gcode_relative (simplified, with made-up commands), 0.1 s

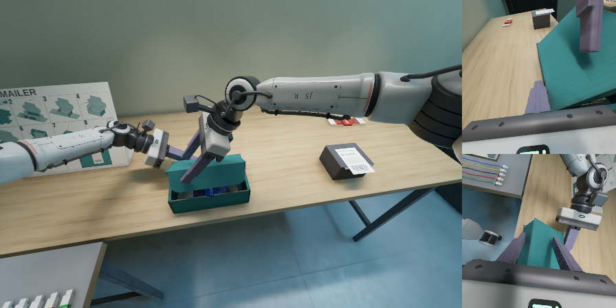R 469 130 933, -5 57 -82, 98 18 6, 70. L 586 133 826, 11 -81 -58, -99 -14 0, 0. Base. Head 1 46. Camera 150 2 1315, 70 1 -72, 2 -100 0

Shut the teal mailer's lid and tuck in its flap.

T1 G91 G1 X0.0 Y0.0 Z0.0 A0.0 B0.0 C0.0 S69.7
T2 G91 G1 X0.0 Y0.0 Z0.0 A0.0 B0.0 C0.0 S0.3
